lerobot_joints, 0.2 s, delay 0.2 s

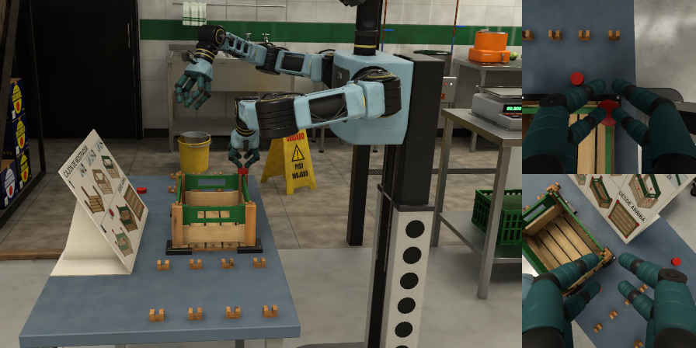R joints 88 52 -70 101 -87 78 -91, 541 -151 340, 32 38 -87, 77 -64 0, 20, tips 19 -18 131, 19 18 131, -19 18 131, -19 -18 131. L joints 82 21 -96 107 -98 51 -94, 376 -113 167, 0 -54 -84, -100 1 0, 6, tips 19 11 131, 19 -11 131, -19 -11 130, -19 11 130. Torso joints 763. Base. Camera 513 1590 665, -11 -95 -30, -99 11 2
{"right_j1.pos": 88.3, "right_j2.pos": 52.0, "right_j3.pos": -70.4, "right_j4.pos": 101.2, "right_j5.pos": -87.2, "right_j6.pos": 78.0, "right_j7.pos": -90.8, "right_grip.pos": 18, "right_thumb_x.pos": 18.5, "right_thumb_y.pos": -18.4, "right_thumb_z.pos": 130.8, "right_index_x.pos": 18.6, "right_index_y.pos": 18.1, "right_index_z.pos": 131.1, "right_middle_x.pos": -18.6, "right_middle_y.pos": 18.4, "right_middle_z.pos": 131.0, "right_ring_x.pos": -18.6, "right_ring_y.pos": -18.3, "right_ring_z.pos": 131.1, "left_j1.pos": 81.9, "left_j2.pos": 20.7, "left_j3.pos": -96.2, "left_j4.pos": 107.0, "left_j5.pos": -98.0, "left_j6.pos": 50.8, "left_j7.pos": -93.9, "left_grip.pos": 5, "left_thumb_x.pos": 18.9, "left_thumb_y.pos": 10.6, "left_thumb_z.pos": 131.3, "left_index_x.pos": 18.6, "left_index_y.pos": -11.3, "left_index_z.pos": 131.0, "left_middle_x.pos": -18.6, "left_middle_y.pos": -10.7, "left_middle_z.pos": 130.4, "left_ring_x.pos": -18.6, "left_ring_y.pos": 10.5, "left_ring_z.pos": 130.4, "t1.pos": 763.3, "forward.pos": 0.0, "left.pos": 0.0, "turn_left.pos": 0.0}

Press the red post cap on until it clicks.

{"right_j1.pos": 87.7, "right_j2.pos": 52.1, "right_j3.pos": -70.7, "right_j4.pos": 101.2, "right_j5.pos": -87.5, "right_j6.pos": 77.5, "right_j7.pos": -91.0, "right_grip.pos": 30, "right_thumb_x.pos": 18.5, "right_thumb_y.pos": -30.4, "right_thumb_z.pos": 130.8, "right_index_x.pos": 18.6, "right_index_y.pos": 30.1, "right_index_z.pos": 131.1, "right_middle_x.pos": -18.6, "right_middle_y.pos": 30.4, "right_middle_z.pos": 131.0, "right_ring_x.pos": -18.6, "right_ring_y.pos": -30.3, "right_ring_z.pos": 131.1, "left_j1.pos": 81.2, "left_j2.pos": 21.6, "left_j3.pos": -96.8, "left_j4.pos": 107.0, "left_j5.pos": -98.8, "left_j6.pos": 50.1, "left_j7.pos": -94.2, "left_grip.pos": 5, "left_thumb_x.pos": 18.9, "left_thumb_y.pos": 10.8, "left_thumb_z.pos": 131.4, "left_index_x.pos": 18.6, "left_index_y.pos": -11.2, "left_index_z.pos": 131.1, "left_middle_x.pos": -18.6, "left_middle_y.pos": -11.0, "left_middle_z.pos": 131.3, "left_ring_x.pos": -18.6, "left_ring_y.pos": 11.1, "left_ring_z.pos": 131.3, "t1.pos": 761.7, "forward.pos": -0.1, "left.pos": 0.0, "turn_left.pos": 0.0}
